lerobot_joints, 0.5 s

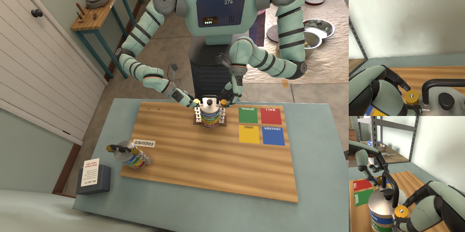R joints 49 52 -37 109 106 -69 45, 454 -76 180, -35 45 -82, 79 61 0, 11, tips 13 23 104, 13 56 105, 5 37 55. L joints 41 25 -40 131 54 -131 150, 448 42 181, 30 -50 -82, -86 -51 0, 19, tips 13 -17 105, 13 -61 105, 5 -37 62. Torso joints 257. Base. Camera 835 16 775, -44 -25 -86, -17 97 -19
{"right_j1.pos": 49.1, "right_j2.pos": 51.9, "right_j3.pos": -37.2, "right_j4.pos": 109.0, "right_j5.pos": 105.9, "right_j6.pos": -69.0, "right_j7.pos": 44.8, "right_grip.pos": 13, "right_thumb_x.pos": 13.0, "right_thumb_y.pos": 23.0, "right_thumb_z.pos": 104.3, "right_index_x.pos": 13.2, "right_index_y.pos": 55.6, "right_index_z.pos": 105.2, "right_middle_x.pos": 5.3, "right_middle_y.pos": 36.9, "right_middle_z.pos": 55.0, "left_j1.pos": 41.2, "left_j2.pos": 24.6, "left_j3.pos": -40.4, "left_j4.pos": 131.3, "left_j5.pos": 53.6, "left_j6.pos": -131.0, "left_j7.pos": 149.6, "left_grip.pos": 23, "left_thumb_x.pos": 12.6, "left_thumb_y.pos": -17.4, "left_thumb_z.pos": 104.6, "left_index_x.pos": 12.6, "left_index_y.pos": -61.0, "left_index_z.pos": 105.3, "left_middle_x.pos": 5.1, "left_middle_y.pos": -36.7, "left_middle_z.pos": 62.0, "t1.pos": 257.2, "forward.pos": 0.0, "left.pos": 0.0, "turn_left.pos": 0.0}

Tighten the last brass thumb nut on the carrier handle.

{"right_j1.pos": 49.0, "right_j2.pos": 51.9, "right_j3.pos": -37.2, "right_j4.pos": 109.1, "right_j5.pos": 105.9, "right_j6.pos": -69.0, "right_j7.pos": 44.7, "right_grip.pos": 0, "right_thumb_x.pos": 13.1, "right_thumb_y.pos": 26.3, "right_thumb_z.pos": 103.2, "right_index_x.pos": 13.5, "right_index_y.pos": 52.2, "right_index_z.pos": 104.1, "right_middle_x.pos": 5.5, "right_middle_y.pos": 37.3, "right_middle_z.pos": 56.2, "left_j1.pos": 41.2, "left_j2.pos": 24.7, "left_j3.pos": -40.5, "left_j4.pos": 131.3, "left_j5.pos": 53.4, "left_j6.pos": -130.8, "left_j7.pos": 149.5, "left_grip.pos": 10, "left_thumb_x.pos": 12.7, "left_thumb_y.pos": -25.5, "left_thumb_z.pos": 104.6, "left_index_x.pos": 12.7, "left_index_y.pos": -53.0, "left_index_z.pos": 105.4, "left_middle_x.pos": 4.7, "left_middle_y.pos": -36.9, "left_middle_z.pos": 61.4, "t1.pos": 257.2, "forward.pos": -0.1, "left.pos": 0.1, "turn_left.pos": 0.0}
